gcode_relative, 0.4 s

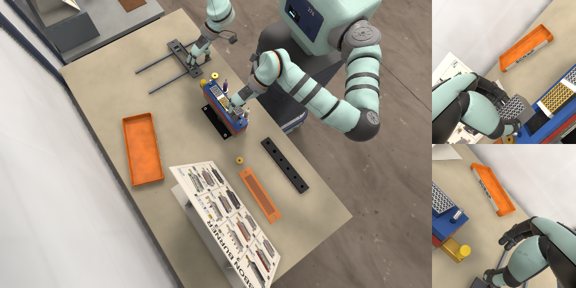R 513 -64 153, 0 0 -100, 100 5 0, 42, tips 13 12 104, 18 66 106, 4 67 105. L 509 178 192, 0 0 -100, -100 -6 0, 24, tips 13 -21 104, 18 -57 105, 4 -58 105. Base. Camera 782 453 940, -18 -26 -95, -85 52 2

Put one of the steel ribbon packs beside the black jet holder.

T1 G91 G1 X2.4 Y84.5 Z27.3 A0.0 B0.0 C0.0 S44.4
T1 M100 (thumb) 0.0 1.8 0.4
T2 G91 G1 X-8.6 Y59.6 Z18.4 A0.0 B0.0 C0.0 S9.3
